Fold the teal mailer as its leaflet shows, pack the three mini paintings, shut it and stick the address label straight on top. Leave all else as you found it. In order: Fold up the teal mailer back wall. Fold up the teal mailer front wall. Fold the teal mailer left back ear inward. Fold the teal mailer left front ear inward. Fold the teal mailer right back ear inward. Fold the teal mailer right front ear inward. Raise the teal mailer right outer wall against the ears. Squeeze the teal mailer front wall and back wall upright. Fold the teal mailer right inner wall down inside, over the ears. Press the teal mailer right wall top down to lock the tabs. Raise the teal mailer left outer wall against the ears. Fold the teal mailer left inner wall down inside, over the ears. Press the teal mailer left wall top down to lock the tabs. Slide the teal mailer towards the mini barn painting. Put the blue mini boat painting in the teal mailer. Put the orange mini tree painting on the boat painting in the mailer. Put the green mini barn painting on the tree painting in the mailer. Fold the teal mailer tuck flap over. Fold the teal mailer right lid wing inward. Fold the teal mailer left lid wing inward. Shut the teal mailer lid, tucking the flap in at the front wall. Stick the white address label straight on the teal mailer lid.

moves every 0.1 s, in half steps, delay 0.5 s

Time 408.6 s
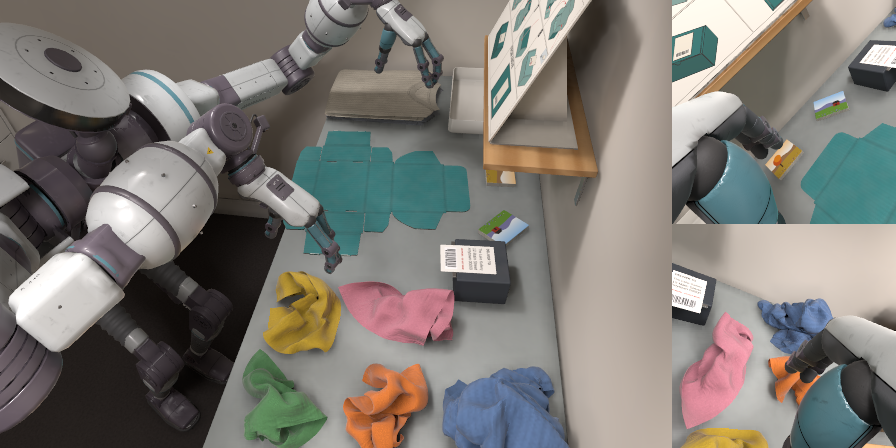C546 R473672411500600500584500446119t521486652i530630654m506630655e394622324 L533659537501600500416500555119t521514652i530370654m506370654e454688603

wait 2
R500502500 L500502500
Re500496500 Le497500500
Re500492500 Le494498499
Re497488500 Le493494500
Re497488500 L500502500e493496500
Re497488500 Le490494500
R502500499e498484501 Le489494498
Re498482501 Le489492498
Re498482501 Le487494499
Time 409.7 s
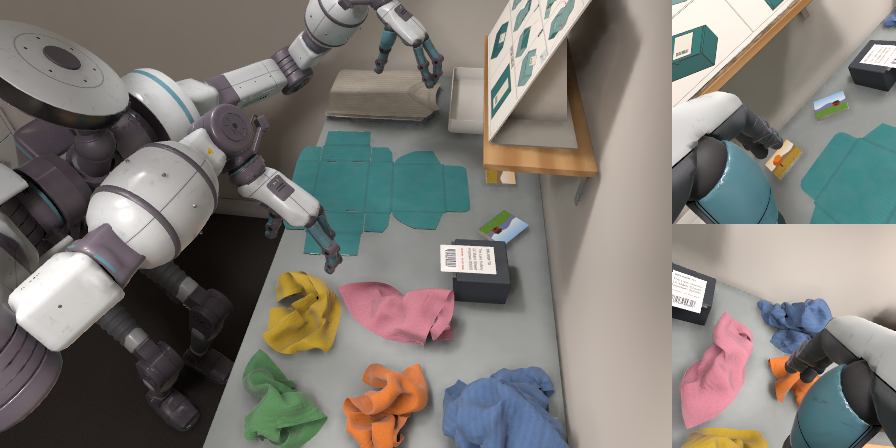C546 R474672411500600500584500446119t521486652i530630654m506630655e394621324 L533659537501600500416501554119t521514652i530370654m506370654e453688603

R500502500e498480501 L500502500e486492498
Re498478501 Le485492496
Re500478500 L500502500e485490496
Re500476500 Le485490496
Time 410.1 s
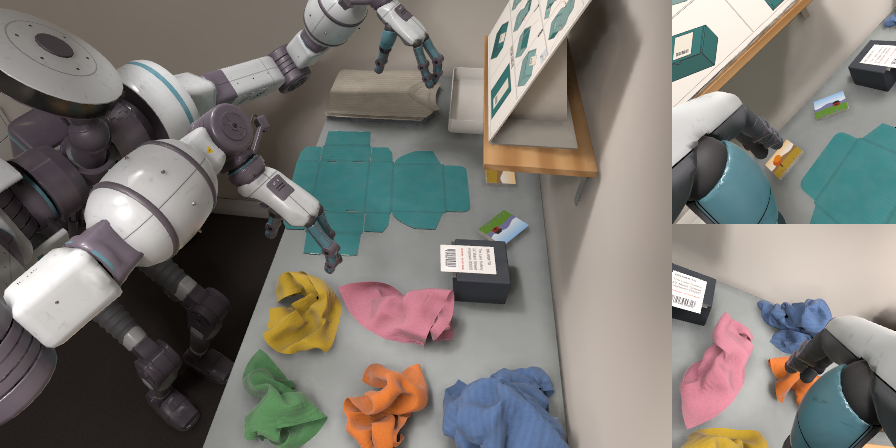C546 R474672411500600500584500446119t521486652i530630654m506630655e394618324 L533659537501600500416501555119t521514652i530370654m506370654e452686603

Re498476501 Le485490496
Re498478501 Le485490496
Re501480502 Le485490496
Re501480502 Le484488494
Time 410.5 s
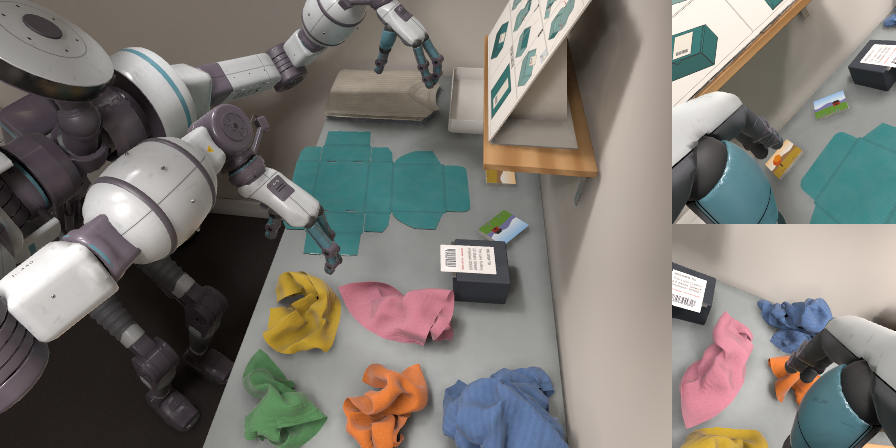C546 R473672411500600500584500446119t521486652i530630654m506630655e393614324 L533660537501600500416501555119t521514652i530370654m506370654e449685602

Re500476503 Le484488494
Re500476503 Le484488494
Re500476503 Le484488494
Re500476503 Le483488493
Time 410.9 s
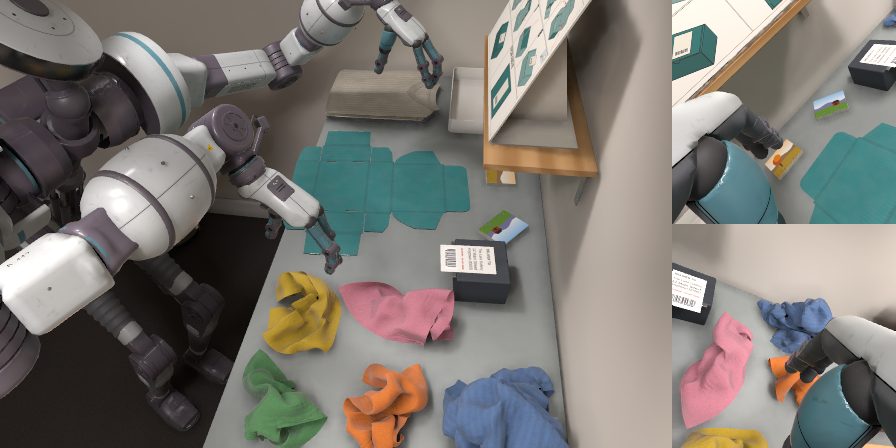C546 R473673411500600500584500446119t521486652i530630654m506630655e393610324 L533660537500600500416500555119t521514652i530370654m506370654e446683602

Re498474504 Le481486494
Re498472504 Le481484494
R500500500e497472507 Le481484494
Re497470507 Le480484492
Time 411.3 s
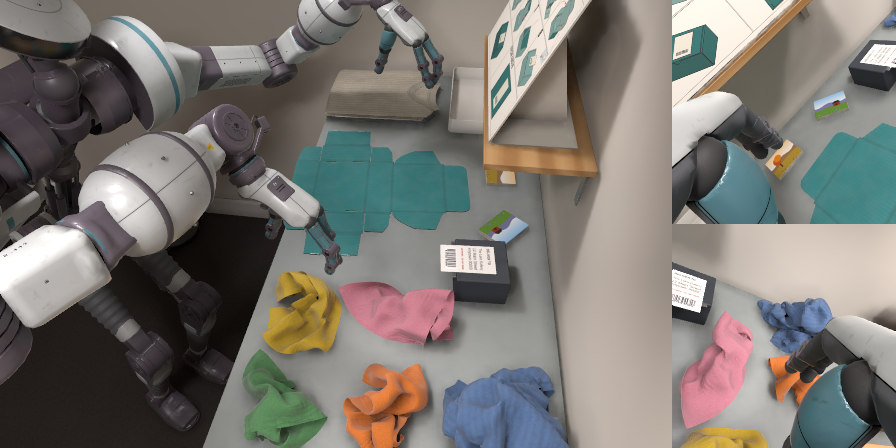C546 R473673411500600500584500446119t521486652i530630654m506630655e393605325 L533660537501600500416501554119t521514652i530370654m506370654e443681601

Re497474507 Le483486493
R500498500e496480505 L500498500e486488495
Re498488504 Le490492497
hold
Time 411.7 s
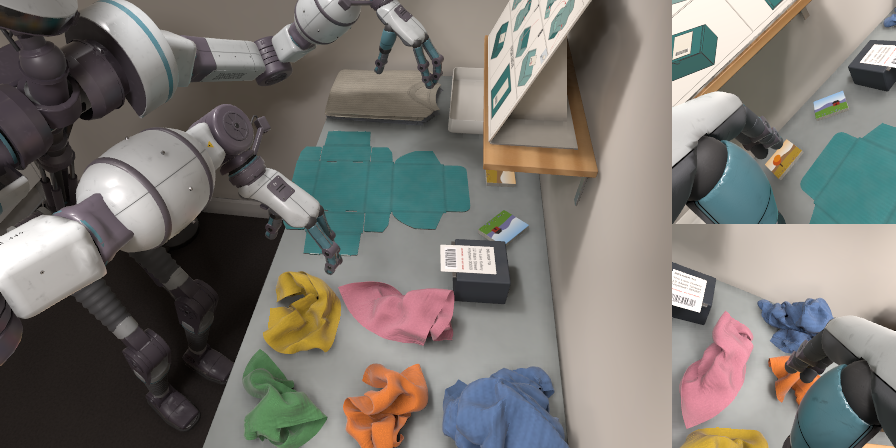C546 R473673411500600500584500446119t521486652i530630654m506630655e393600325 L533660537501600500416501555119t521514652i530370654m506370654e439678600

Re500490503 Le496494498
R500498500
L500494500
hold
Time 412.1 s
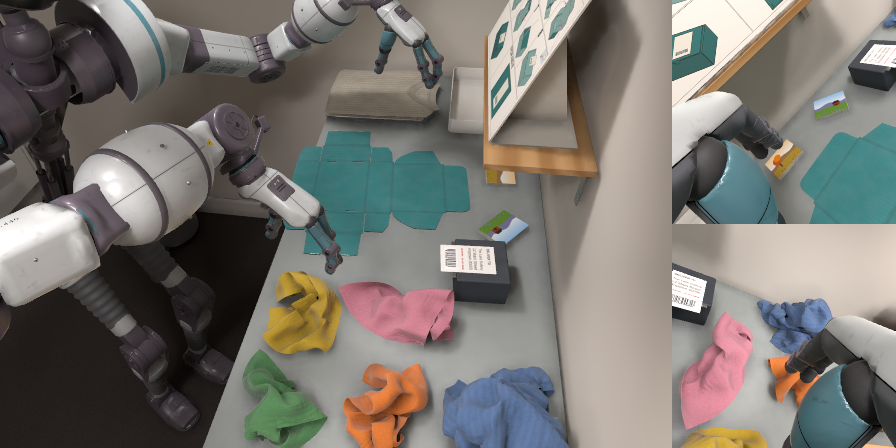C546 R473673411500600500584500446119t521486652i530630654m506630655e393595327 L533660537500600500416500555119t521514652i530370654m506370654e436675598

hold
hold
hold
hold
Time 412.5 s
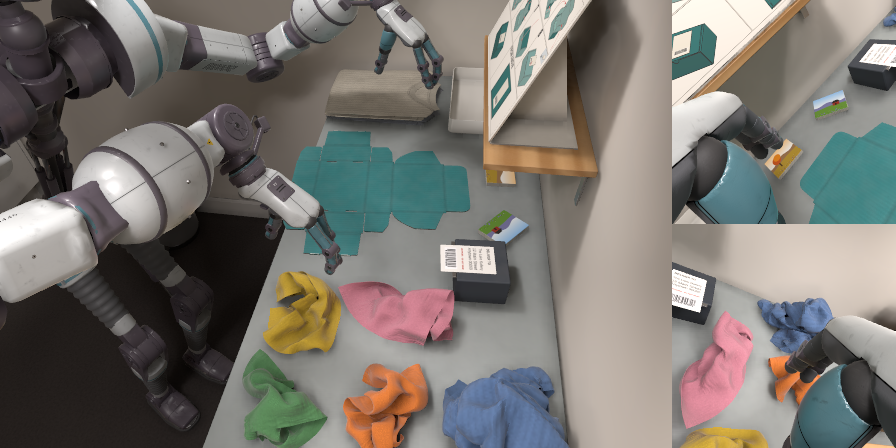C546 R474672411500600500584500446119t521486652i530630654m506630655e392593327 L533659537501600500416501555119t521514652i530370654m506370654e435674598

L500498497
L503498493 B499501501
L505500489 B498502502
L505500486500502500500 B497502503
L506500484 B496503503
L506498478 B495503504
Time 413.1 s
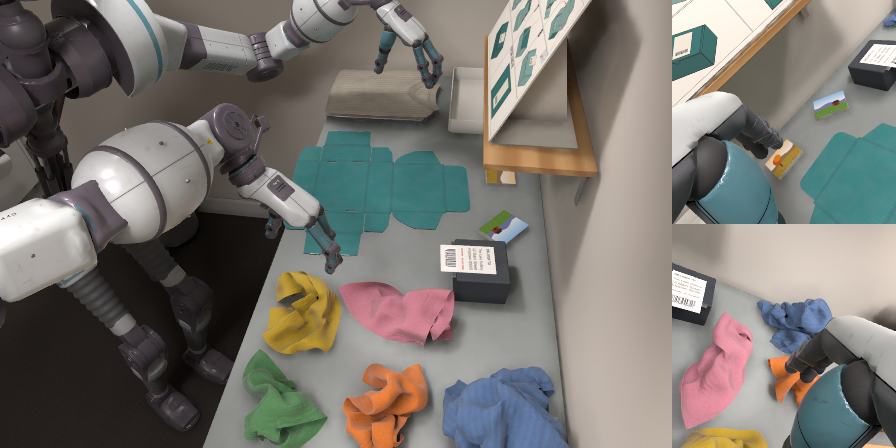C546 R473672411500600500584500446119t521486652i530630654m506630655e392593327 L533659537501600500416501555119t521514652i530370654m506370654e435674598

L507498475500502500500 B495504504
L507500473 B494504505
L511498470500502500500 B494505506
L513500466499502498500 B493506507
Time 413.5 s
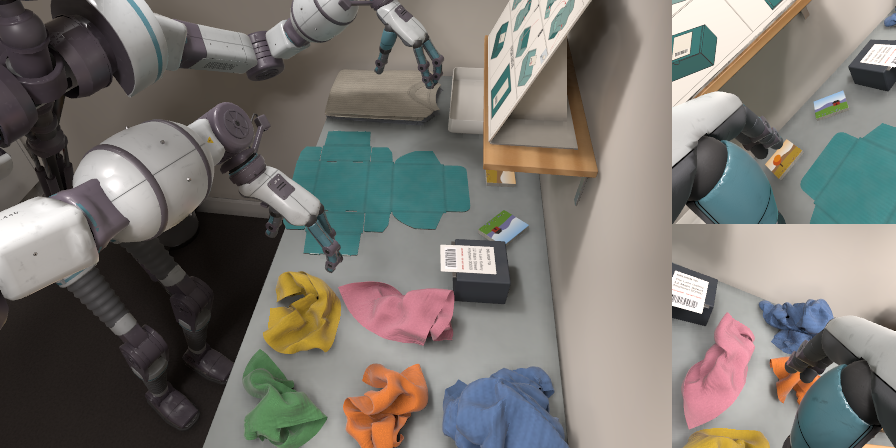C546 R473672412500600500584500446119t521486652i530630654m506630655e393593328 L533660537500600500416500554119t521514652i530370654m506370654e435673599

L513498463499504498500 B492506507
L512500459 B491506507
L513498456500504500500 B491507508
L514500451 B490508509
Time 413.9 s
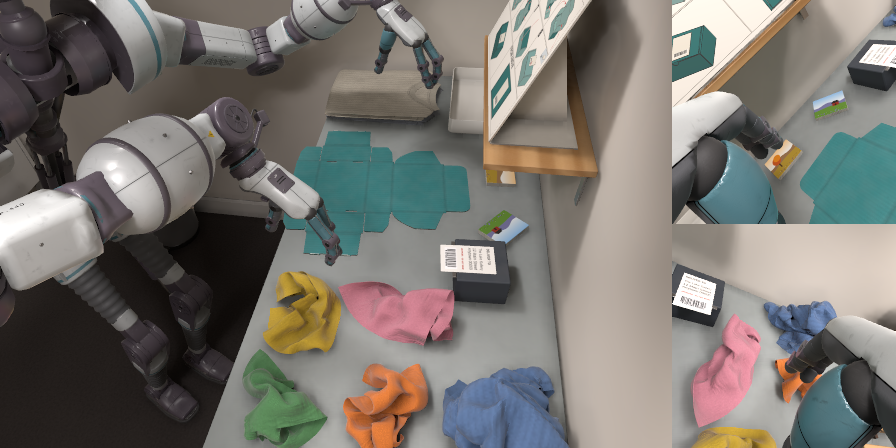C546 R473672416500600500585500447119t521486652i530630654m506630655e394593331 L533659537500600500416500555119t521514652i530370654m506370654e435671602

L517500451499504498500 B490508509
L518500450497504500500 B489508510
L517498446497504500500 B489508510
L520498442500504500500 B488509511
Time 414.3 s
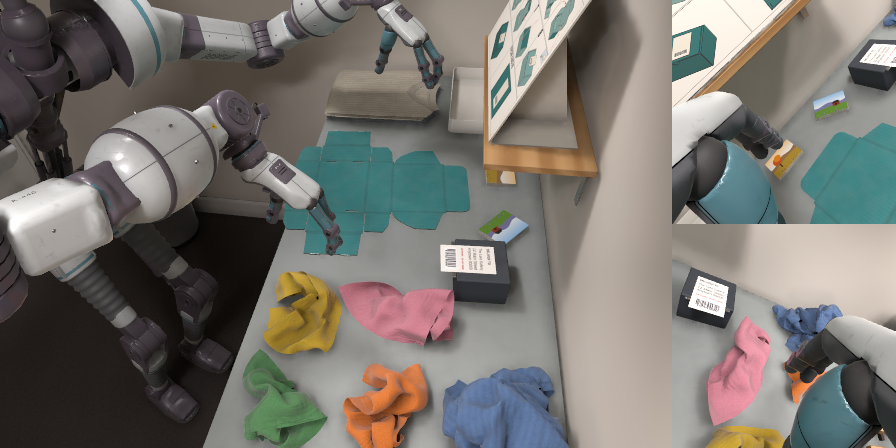C546 R473672422500600500586500449119t521486652i530630654m506630655e395593336 L533659537500600500416500555119t521513652i530370654m506370654e435668607

L518500440500504500500 B487509511
L519500437499504498500 B487510511
L519500437499506498500 B486510511
L520500436 B486511512
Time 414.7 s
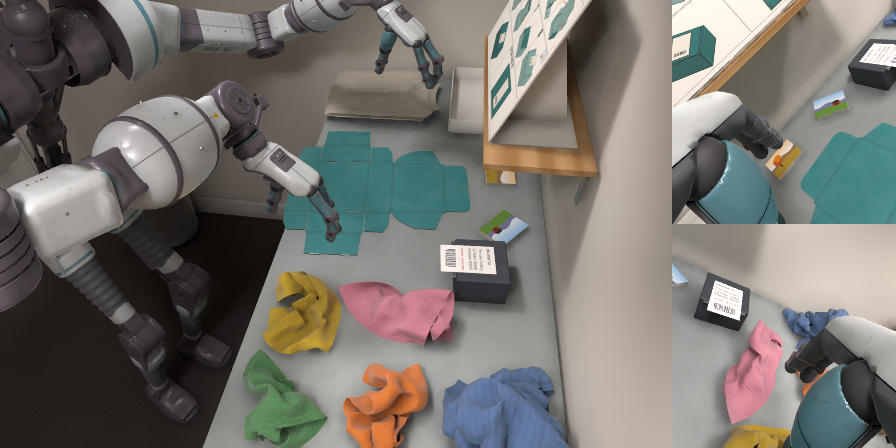C546 R473672430500600500587500451119t521486652i530630654m506630655e397593342 L533659537501600500416500555119t521513652i530370654m506370654e436663613

L522500435497504500500 B486511513
L521500433497506500500 B486511513
L521500430 B486510513
L522500428500506500500 B485511513
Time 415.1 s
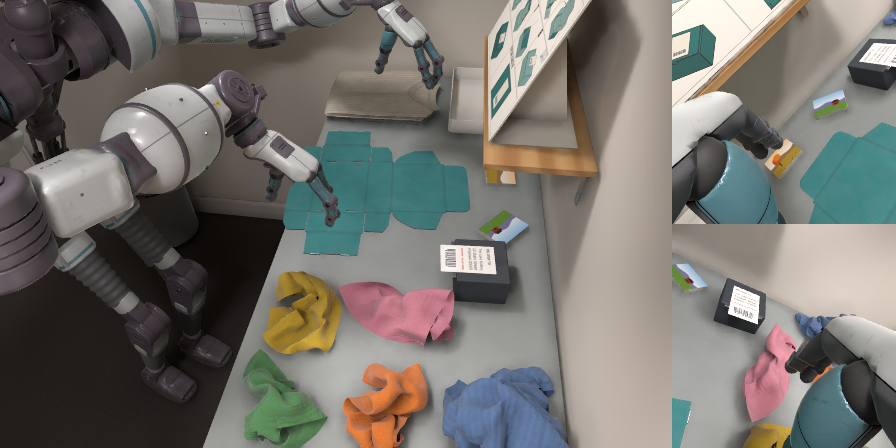C546 R472672440500600500589500454119t521486652i530630654m506630655e399593350 L533660537500600501416500554119t521513652i530370654m506370654e438659618

L522498428 B485511513
L522498428499506498500 B485511513
L523500429499506498500 B485511513
L523500426500506500500 B485512513
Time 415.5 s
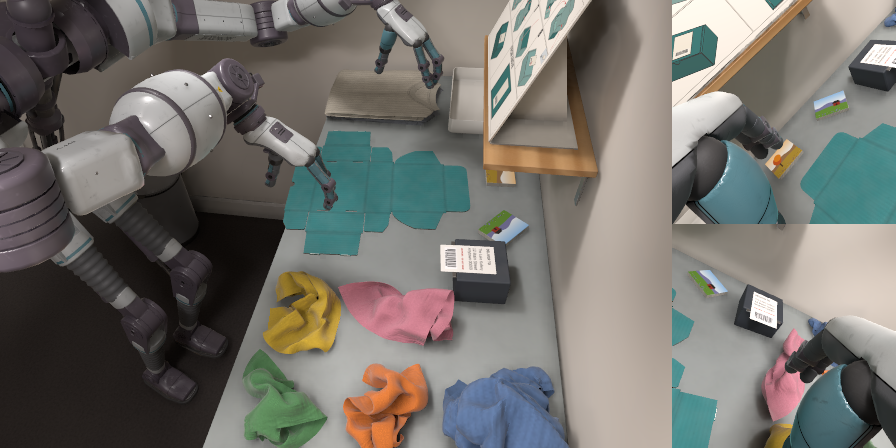C546 R470672452500600500590500457119t521486652i530630654m506630655e401593359 L533659537500600500416500554119t521514652i530370654m506370654e439660621

L523500426500506500500 B485512513
L522500428 B485511513
L523500429500504497500 B484511514
L522500428500506497500 B484511514
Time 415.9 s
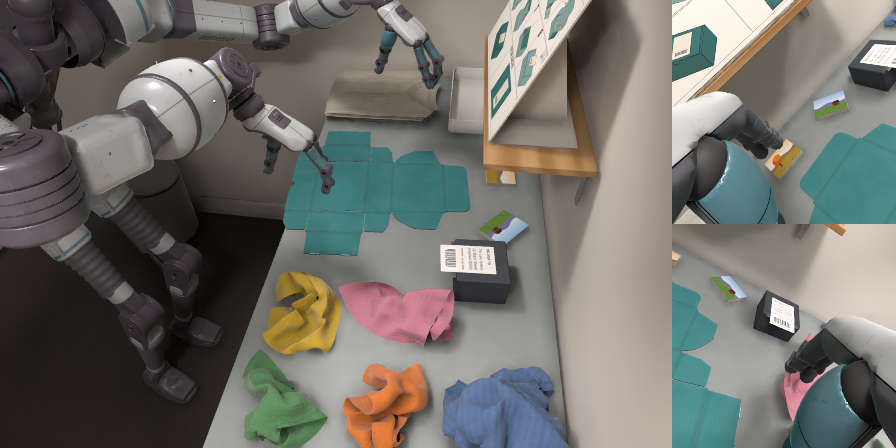C546 R469672463500600500592500460119t521486652i530630654m506630655e402593368 L533659537500600500416500554119t521514652i530370654m506370654e441662620

L520500429499506498500 B485511513
L521500430500506500500 B486511512
L523500432500504500500 B486511512
L523500432500504500500 B486511513
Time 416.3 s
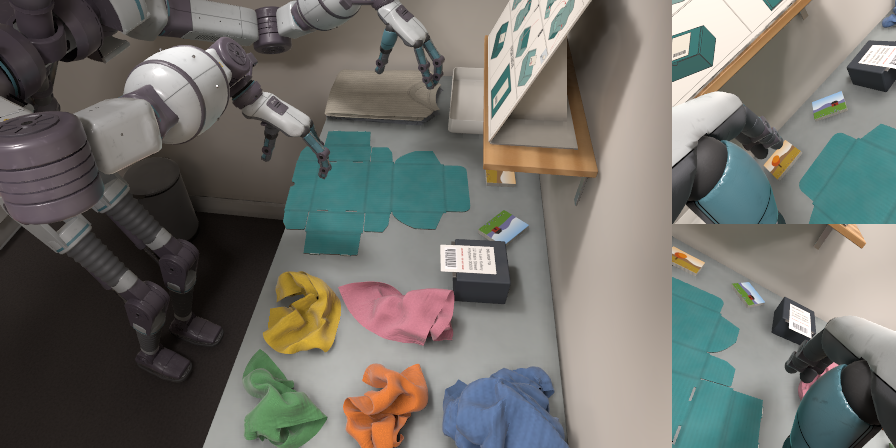C546 R466672475500600500593500464119t521486652i530630654m506630655e403593377 L533660537500600500416500555119t521513652i530370654m506370654e442664619

L519500434499504498500 B486510513
L519498437499506498500 B486510512
L519500437 B487510511
L520500439500504500500 B487510511
